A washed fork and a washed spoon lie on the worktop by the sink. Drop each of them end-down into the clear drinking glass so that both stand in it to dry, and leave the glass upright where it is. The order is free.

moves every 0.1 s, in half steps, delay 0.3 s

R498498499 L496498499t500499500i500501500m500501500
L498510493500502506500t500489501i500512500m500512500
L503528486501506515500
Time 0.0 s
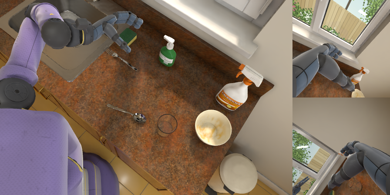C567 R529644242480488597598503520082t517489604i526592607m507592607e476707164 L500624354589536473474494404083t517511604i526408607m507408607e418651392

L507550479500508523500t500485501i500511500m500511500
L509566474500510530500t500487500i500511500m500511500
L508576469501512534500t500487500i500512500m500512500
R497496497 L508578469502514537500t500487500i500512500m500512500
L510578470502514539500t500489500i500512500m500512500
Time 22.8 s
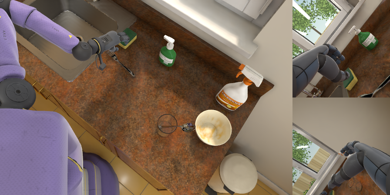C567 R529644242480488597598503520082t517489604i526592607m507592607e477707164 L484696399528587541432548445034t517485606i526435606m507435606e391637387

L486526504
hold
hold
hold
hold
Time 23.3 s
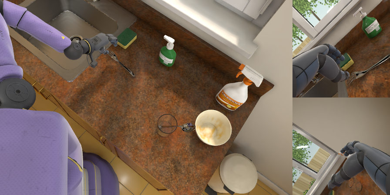C567 R529644242480488597598504520082t517489604i526592607m507592607e477707164 L473708404529591531439542433034t517485606i526435606m507435606e385634385

hold
L499496496
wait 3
L498520499500502500500
L498544499
L498550499500502500500
L498546499
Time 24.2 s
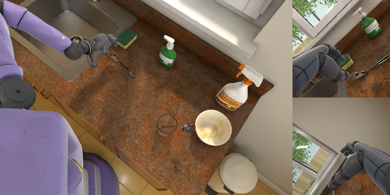C567 R529644242480488597598503520082t517489604i526592607m507592607e477707164 L474708404529591531439542433034t517485606i526435606m507435606e385634385

L496536499500502500500
L497524497
hold
L498508499
Lt500504500
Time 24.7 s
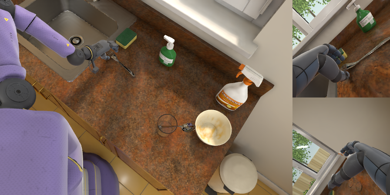C567 R529644242480488597598504520082t517489604i526592607m507592607e477707164 L474719404529591530437542434034t517485606i526435606m507435606e391640388

hold
Lt501498501i500505500m500505500
L499502502
L499498502i500505500m500505500
L499498502503500499500t500497500i500505500m500505500
Lt500496500i500505500m500505500
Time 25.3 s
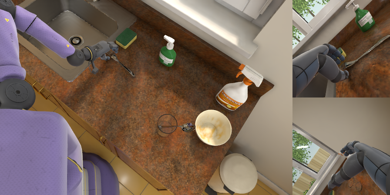C567 R529644242480488597598503520082t517489604i526592607m507592607e477707164 L473720403529591530437542435030t516482605i526436606m507436606e391640388

L498500499t500496500i500505500m500505500
Lt500496500i500505500m500505500
Lt500502500i500505500m500499500
L499500497i500505500
Li500506500
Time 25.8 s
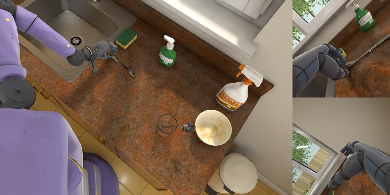C567 R529644242480488597598503520082t517489604i526592607m507592607e477707164 L474721404529591530437542435018t517477606i526444607m507444607e391640388

L497502497
hold
L497504497
hold
Lt500499500i500502499m500500499
Lt500493499i500506498m500504499
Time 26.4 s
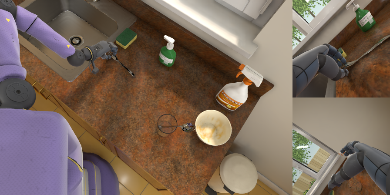C567 R529644242480488597598503520082t517489604i526592607m507592607e477707164 L474721404530590531437543435017t517478605i526445607m507445607e391641388

Lt501487497i500510496m500506498
Lt501483495i500513495m500508498
hold
Lt500493497i500509496m500505498
L498492499t500495499i500506498m500502500
L499484497t501494498i500506498
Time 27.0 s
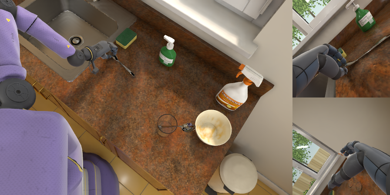C567 R529644242480488597598503520082t517489604i526592607m507592607e477707164 L474721404530590531437543435011t517473605i526447606m507447606e391641388

L499480497t501492498i500506498
L499482497t501490497i500508497m500503499
L498480499t501489496i500509496m500504499
L498478499
L499472497t501489496i500510496m500505498
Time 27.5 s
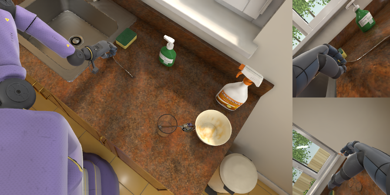C567 R529644242480488597598503520082t517489604i526592607m507592607e477707164 L474719404529591530437542435000t517467603i526452605m507452605e391640388

L499468497
L499478497t501488496
L498490499
hold
hold
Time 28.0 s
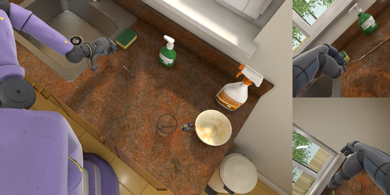C567 R529644242480488597598503520082t517489604i526592607m507592607e477707164 L474714404529591531437542435000t517467604i526453606m507453606e388637386

hold
hold
hold
L497498497
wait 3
L499474497
L504448495504502501500
L518422491511510504500
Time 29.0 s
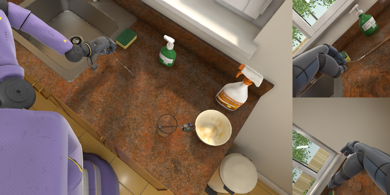C567 R529644242480488597598503520082t517489604i526592607m507592607e477707164 L473713404529591531437542435000t517467604i526453606m507453606e387636386

L530406487519520506500
L539400479525524508500
L546404469526524509500
L552412459525524508500
L555420449525524508500
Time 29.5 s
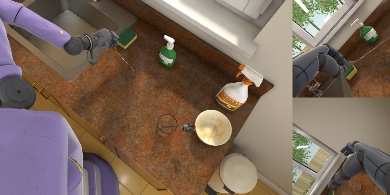C567 R529644242480488597598503520082t517489604i526592607m507592607e477707164 L478696402529588537429546446000t517467604i526453606m507453606e384631384

L556426443525524508500
L557432437525524508500e545530524
L561438432526524509500e564550530
L563444428526524509500
L560452430523522508500
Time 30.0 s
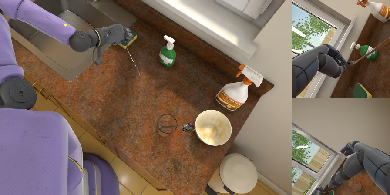C567 R529644242480488597598504520082t517489604i526592607m507592607e477707164 L493674390531581550416548474000t517467604i526453606m507453606e389628385

L556458430521520505500
L554464428523520506500e622620502
L559466421525522508500e640604480
L564470412526524509500e643584465
L561476409525524508500
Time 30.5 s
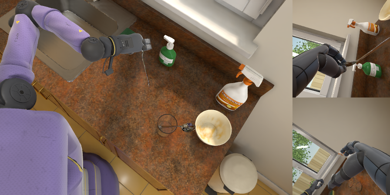C567 R529644242480488597598504520082t517489604i526592607m507592607e476707164 L510661372536572559410544502000t517467604i526453606m507453606e411649392

L559484408525524508500
L558492406525524508500
L555504407525524508500
L555514409525524508500
L542524428521520505500
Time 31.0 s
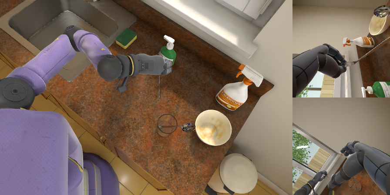C567 R529644242480488597598503520082t517489604i526592607m507592607e476707164 L528656349544561566410532530000t517467604i526453606m507453606e446668382

L524532453514514503500
L509524480506508502500
hold
hold
hold
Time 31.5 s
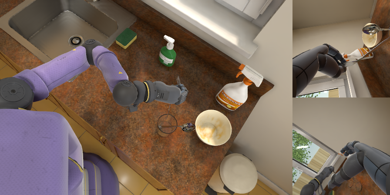C567 R529644242480487597598504520082t517489604i526592607m507592607e476707164 L539661331551552568415519549000t517467604i526453606m507453606e462671370

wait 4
L494524494
L491552489
L491572484
L491578484
L491570484e487530495
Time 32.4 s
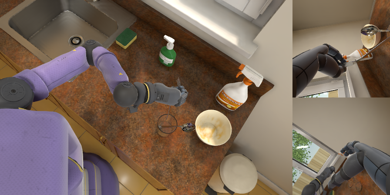C567 R529644242480488597598503520082t517489604i526592607m507592607e476707164 L539663330552552567416519550000t517467604i526453606m507453606e462673370

L492554487t502488495m500506498e491520497
L494536492
L496522494
L497510497
hold
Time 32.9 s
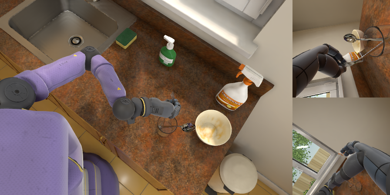C567 R529644242480488597598504520082t517489604i526592607m507592607e477707164 L537683326552552568416519550000t517467604i526453606m507453606e457682370

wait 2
Lt501494498i500505498m500503499
Lt500500501i500500499m500500499
Lt500502500i500498500m500498500
Lt500504500i500496500m500496500
Lt500511500i500487500m500488500
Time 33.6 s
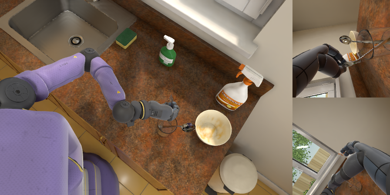C567 R529644242480488597598503520082t517489604i526592607m507592607e477707164 L537687326552552568416518551000t518467604i526453606m507453606e457683369

Lt499525500i500478500m500477500
Lt499534501i500470501m500471501
Lt500532499i500467500m500473501
Lm500479500
Lt500511498m500486499
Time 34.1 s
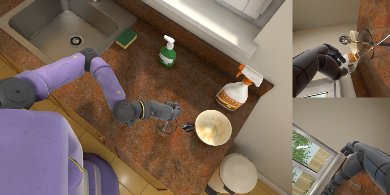C567 R529644242480488597598503520082t517489604i526592607m507592607e477707164 L537687326552552568416519551014t518474605i526445606m507445606e457683369

hold
hold
hold
hold
hold
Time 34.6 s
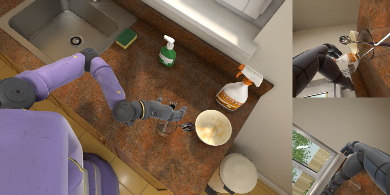C567 R529644242480488597598503520082t517489604i526592607m507592607e477707164 L537687326552552568416519551083t517510604i526410607m507410607e457683369

hold
L497496497
L496494494
L494492492
L491488484
L485474470
L478458452
L475446445
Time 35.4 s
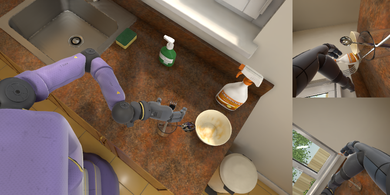C567 R529644242480488597598503520082t517489604i526592607m507592607e477707164 L537686324552552568416518550083t517511604i526408607m507408607e457683369

L475438445
L475432449
L476428452
L482436460
L486448472
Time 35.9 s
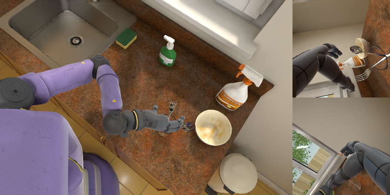C567 R529644242480488597598503520082t517489604i526592607m507592607e477707164 L531673312552552568416519551083t517511604i526408607m507408607e467682360

L491466484
hold
hold
hold
hold
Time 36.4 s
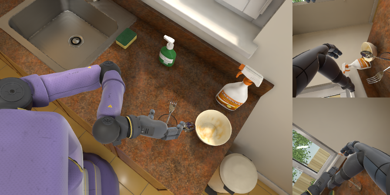C567 R529644242480487597598503520082t517489604i526592607m507592607e477707164 L528660303552552568416518551083t517511604i526408607m507408607e478675350

hold
hold
hold
hold
hold
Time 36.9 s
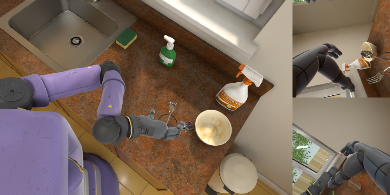C567 R529644242480487597598503520082t517489604i526592607m507592607e477707164 L528660303552552568416518551083t517511604i526408607m507408607e478675350

hold
hold
hold
hold
hold
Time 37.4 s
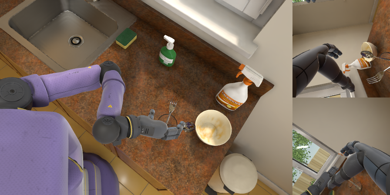C567 R529644242480488597598503520082t517489604i526592607m507592607e477707164 L528661303552552568416518551083t517511604i526408607m507408607e478675350

done
